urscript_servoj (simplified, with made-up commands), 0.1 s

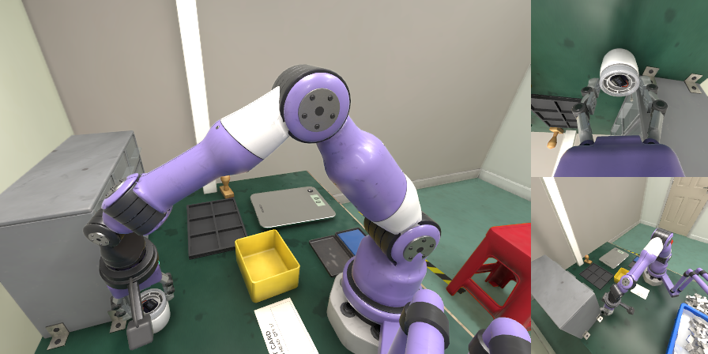R joints -38 34 92 18 48 54, 337 186 55, 19 -11 -98, 51 86 0, 53. Camera 43 320 434, 41 -78 -48, -88 -47 0
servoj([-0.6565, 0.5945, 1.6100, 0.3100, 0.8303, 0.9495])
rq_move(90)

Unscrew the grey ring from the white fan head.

servoj([-0.6166, 0.5328, 1.7112, 0.2099, 0.7199, 0.6319])
rq_move(129)
